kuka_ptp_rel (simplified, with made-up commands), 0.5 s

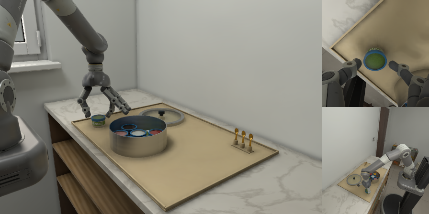R joints -55 36 -20 99 -5 62 56, 480 329 926, -6 -10 -99, 73 -68 2, 64, tips 0 -45 176, 30 124 157, 0 43 178, -30 124 157. Torso joints 762. Base. Camera 25 -630 1300, 61 73 -32, 77 -64 1

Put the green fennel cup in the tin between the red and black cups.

PTP_REL {A1 0.18, A2 0.75, A3 0.26, A4 0.31, A5 0.68, A6 -1.28, A7 0.23}
GRIP(54.2)
SET_thumb({thumb_x 0.0, thumb_y 5.5, thumb_z 0.2})
SET_middle({middle_x 0.0, middle_y -4.6, middle_z -0.1})
